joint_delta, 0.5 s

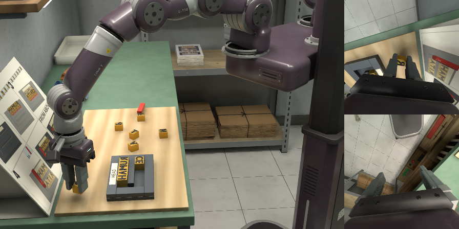R joints -15 8 31 120 0 22 15, 330 -114 200, 0 0 -100, 0 100 0, 94. L joints 79 69 12 55 0 44 -145, 158 704 53, -1 0 -100, 92 40 -1, 25. Torso joints 800. Base. Camera -659 1137 675, 66 -61 -44, -69 -73 -2

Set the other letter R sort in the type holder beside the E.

L506272625758501346627487 B500500500
